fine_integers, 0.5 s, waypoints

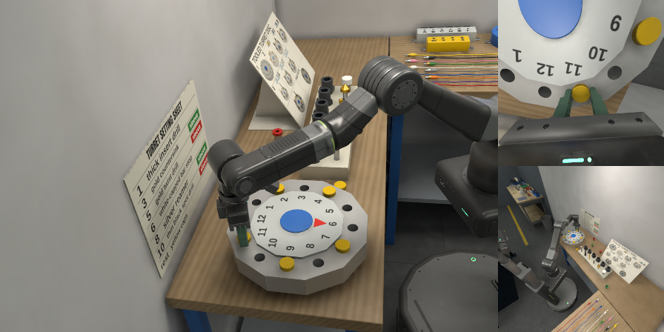R 777 111 88, 0 0 -100, 7 100 0, 32. Base. Camera 781 919 895, -5 -80 -60, -98 16 -13
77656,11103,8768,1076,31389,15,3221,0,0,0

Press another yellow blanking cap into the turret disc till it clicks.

77636,11105,8874,1213,31395,5,4521,6,5,1
